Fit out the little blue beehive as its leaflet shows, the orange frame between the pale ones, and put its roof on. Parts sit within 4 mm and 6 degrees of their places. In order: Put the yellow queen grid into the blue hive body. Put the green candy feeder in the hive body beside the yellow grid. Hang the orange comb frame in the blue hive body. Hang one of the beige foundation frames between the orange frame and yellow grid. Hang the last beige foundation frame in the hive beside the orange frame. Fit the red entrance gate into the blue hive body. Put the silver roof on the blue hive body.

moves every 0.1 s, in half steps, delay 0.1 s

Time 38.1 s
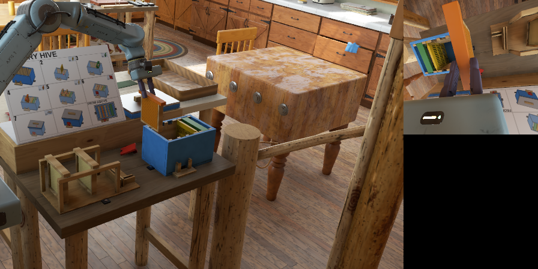C526 R470644613534588467424505435021e394581576

R559504557
R548506548502500497500
R541510541502500497500
R531532530
R521564520499500502500
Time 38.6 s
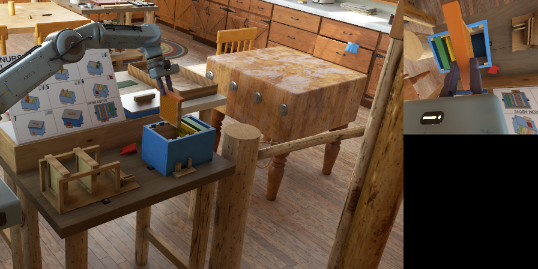C526 R482648625536588468424508435021e408604582

R513586510497500505500
R508594507495500504500
R504584505495500504500
R503566502495500504500
R503546499496500502500
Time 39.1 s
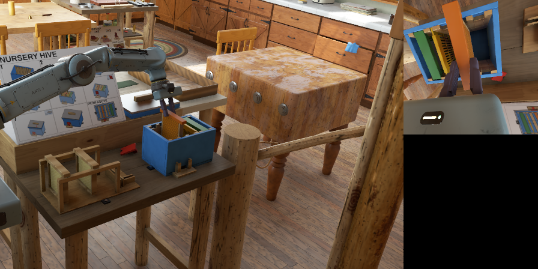C526 R485671627532588465424502435021e414622585

R502530501499500502500
R499512502
hold
R499498502
hold
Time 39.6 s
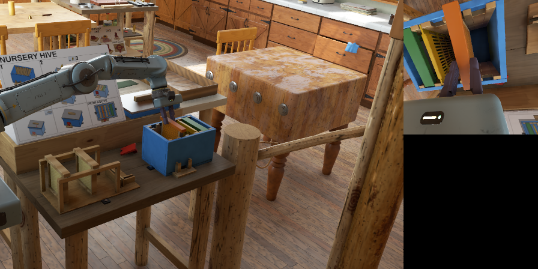C526 R485675627531588465424501435021e415625585

hold
hold
hold
R501506498497500498500
R501512498493500496500
R500516500493500496500
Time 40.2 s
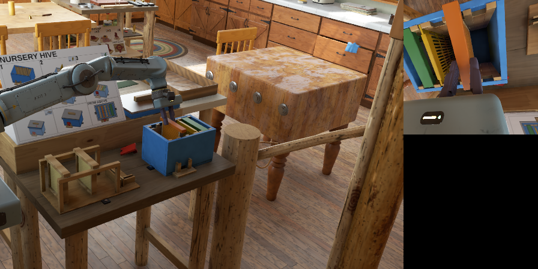C526 R485676627532587463424500435021e415626585

R500514500
R500510500
R500506500
R497504501
R496502502502500501500
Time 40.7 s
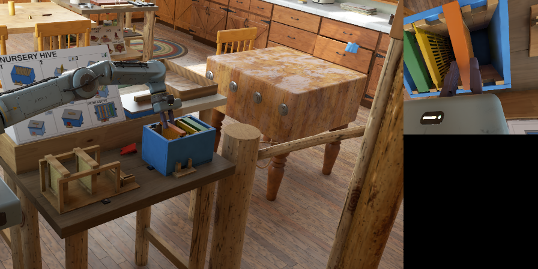C526 R485679627533586461424500435021e414630586

R498502503503500502500
R499506502503500502500
R500512500503500502500
R501514498
R501508498
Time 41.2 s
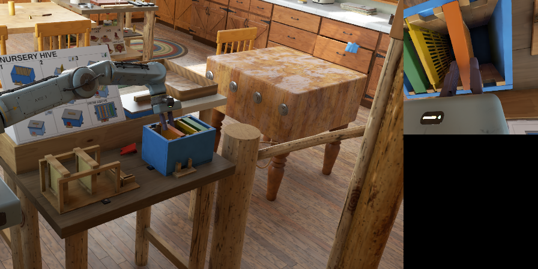C526 R485682628531588464424500435021e415629586

hold
hold
R500500500500500500510
R500500500500500500505
hold
hold
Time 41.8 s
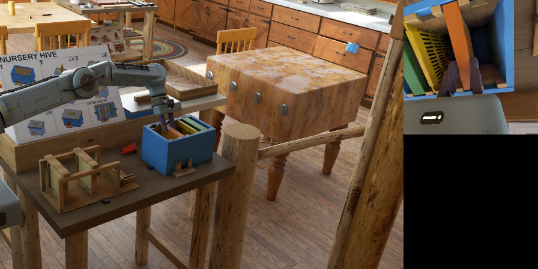C526 R485682627531588464424500435026e415629586

hold
hold
R500488500
R498474499
R499456497
R498446496500500500511
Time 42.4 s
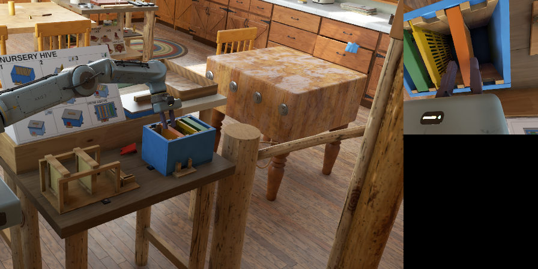C526 R485678627532588464424500435026e414628586

R492458490502500501500
R481478484
R477486479503498499500
R475488476
R466488468504500498500
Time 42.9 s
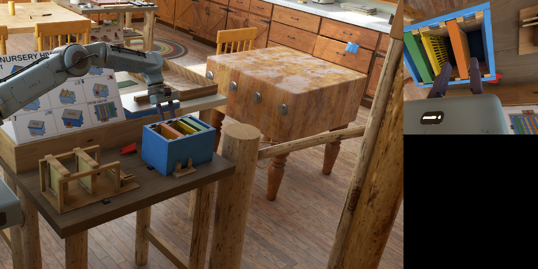C526 R480670622532588466425502434037e407607584

R460494462504500498500e451420489
R455494459504498498500
R450496451505498499500
R442494442505498499500
R444494445505500499500
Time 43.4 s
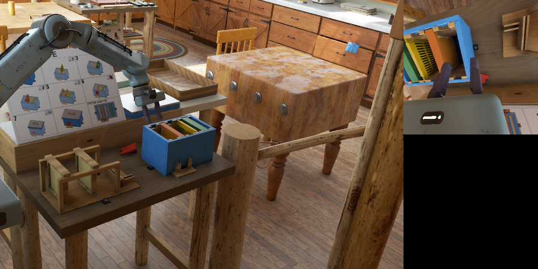C526 R467668610534589471426507433037e394585579

R452498455505500499500
R462500463504498498500
R465498465
R456500457503500499500
R442500442507500497500
